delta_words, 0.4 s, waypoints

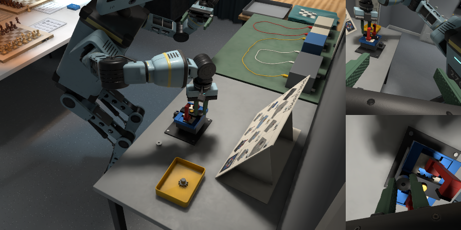R 111 763 894, 0 100 0, -99 0 -11, 22. L 102 609 1364, -43 21 -88, -90 -4 44, 110. Base. Camera 870, 0 66 75, 100 0 0

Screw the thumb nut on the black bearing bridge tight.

R cw 52 close 8 L right 0 B500500500
